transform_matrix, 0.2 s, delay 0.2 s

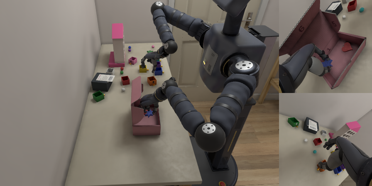R 404 -217 184, 13 -11 -99, 74 -65 17, 55, tips 15 12 124, 24 81 125, 6 82 125, -10 40 66, -21 39 60. L 437 98 114, 0 0 -100, -86 51 0, 21, tips 14 -23 124, 24 -52 126, 6 -66 125, -10 -43 56, -22 -42 51. Base. Camera 541 875 849, -6 -79 -62, -100 9 -2
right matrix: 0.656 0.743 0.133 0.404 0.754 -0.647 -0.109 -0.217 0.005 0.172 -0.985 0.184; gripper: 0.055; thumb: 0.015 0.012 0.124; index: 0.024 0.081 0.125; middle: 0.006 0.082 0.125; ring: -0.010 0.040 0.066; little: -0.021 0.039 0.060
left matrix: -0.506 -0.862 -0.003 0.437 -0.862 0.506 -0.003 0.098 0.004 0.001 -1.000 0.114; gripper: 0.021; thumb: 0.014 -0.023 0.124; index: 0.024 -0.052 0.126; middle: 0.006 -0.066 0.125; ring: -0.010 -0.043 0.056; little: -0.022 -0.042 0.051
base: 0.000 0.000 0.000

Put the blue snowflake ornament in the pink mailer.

right matrix: 0.657 0.742 0.134 0.404 0.754 -0.647 -0.110 -0.216 0.005 0.173 -0.985 0.183; thumb: 0.015 0.011 0.124
left matrix: -0.507 -0.862 -0.002 0.450 -0.862 0.507 0.002 0.097 0.000 0.003 -1.000 0.060; gripper: 0.006; thumb: 0.016 -0.036 0.121; index: 0.021 -0.041 0.121; middle: 0.006 -0.063 0.124; little: -0.021 -0.042 0.051
